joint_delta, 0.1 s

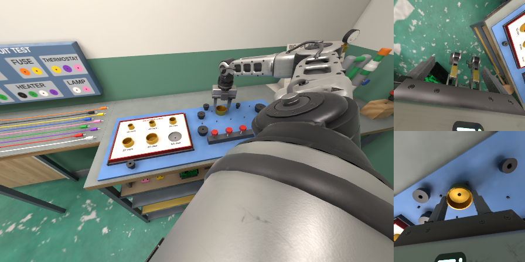R joints 55 92 -73 80 -86 72 -136, 325 -599 800, 0 0 -100, -83 -56 0, 56. L joints 115 40 -86 111 116 -102 74, 361 136 1057, 0 0 -100, 0 -100 0, 110. Torso joints 341. Base. Head -53 46. Camera 88 -65 1215, 42 -56 -72, -80 -60 0

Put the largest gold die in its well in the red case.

R502502502502500504500490 B500500500 E500500
